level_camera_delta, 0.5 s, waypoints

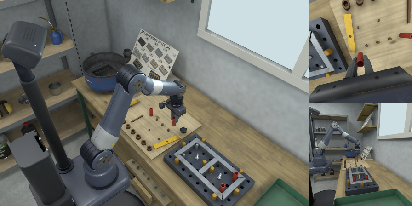R 118 1033 967, 0 100 0, -63 0 77, 20. Base. Camera 1169, 0 68 73, 100 -1 0

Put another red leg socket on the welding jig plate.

R598500395500500500480 B500500500
